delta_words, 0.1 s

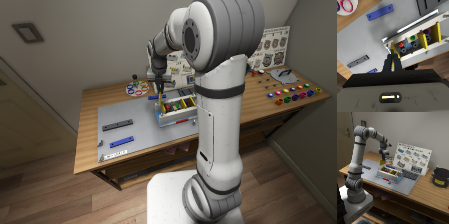R -41 482 536, 0 100 -1, 100 0 -7, 7. Base. Camera 678, 0 77 63, 100 0 0

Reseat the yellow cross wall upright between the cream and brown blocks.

R right 47 down 10 near 2 ccw 15 close 7 B500500500
